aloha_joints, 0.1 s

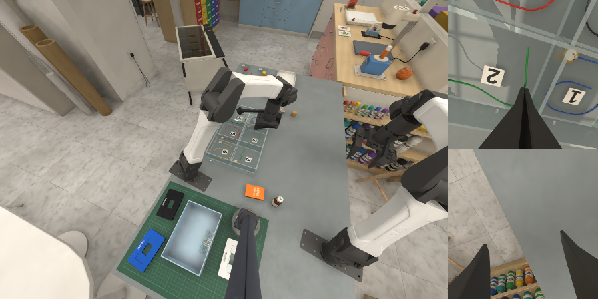R joints 0 27 72 83 88 2, 399 -293 117, -4 3 -100, 4 100 3, 75. L joints 31 31 79 68 93 -45, 409 138 60, 5 2 -100, 97 25 6, 2. Camera -99 34 632, 47 26 -84, 49 -87 0
[0.537, 0.536, 1.387, 1.184, 1.616, -0.786, 0.02, 0.000, 0.472, 1.262, 1.443, 1.542, 0.037, 1.00]

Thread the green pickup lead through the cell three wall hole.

[0.531, 0.562, 1.239, 1.333, 1.584, -0.735, 0.01, 0.000, 0.472, 1.262, 1.443, 1.542, 0.037, 1.00]
